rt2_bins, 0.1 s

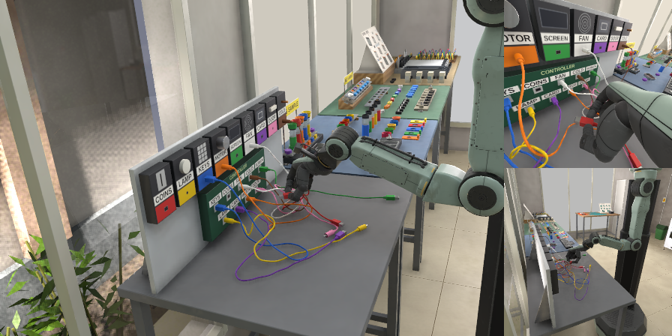R 382 -398 962, 46 -10 -88, -22 -98 0, 3, tips 20 40 129, 24 69 132, 8 54 76, -14 52 67. Base. Camera 825 767 1550, -26 -89 -36, -95 31 -8

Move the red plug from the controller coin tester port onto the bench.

0 125 132 123 130 131 147 255 128 128 128 128 128 129 128 128 128 128 128 128 128 128 128
